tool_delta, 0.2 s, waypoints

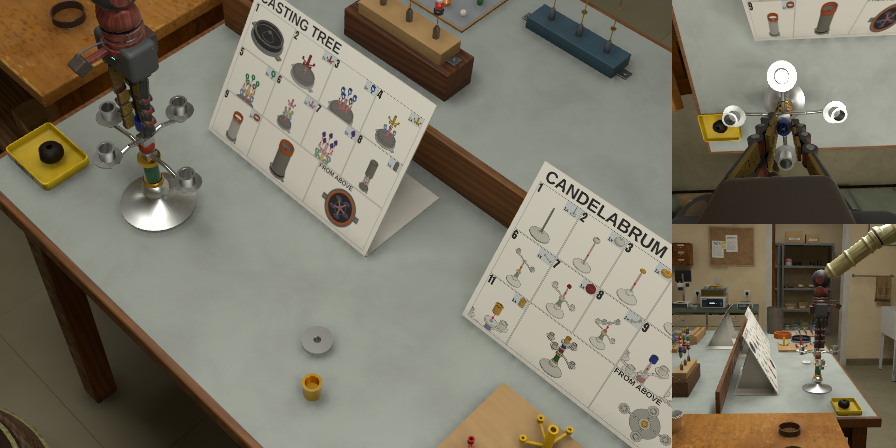R -305 1164 1138, 0 100 1, 70 0 -71, 22. Camera 1382, 1 78 62, 100 -1 0

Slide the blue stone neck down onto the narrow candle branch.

R500500514500500500490
